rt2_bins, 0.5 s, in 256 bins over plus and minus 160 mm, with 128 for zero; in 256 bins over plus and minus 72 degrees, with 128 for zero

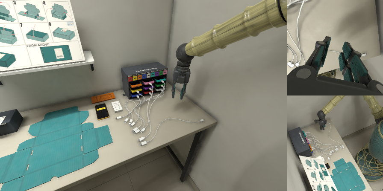R 748 -171 134, 1 0 -100, -22 -97 -1, 33. Base. Camera 139 3 532, 83 3 -56, 3 -100 0

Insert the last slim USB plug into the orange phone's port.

0 73 49 106 127 128 57 181 128 128 128
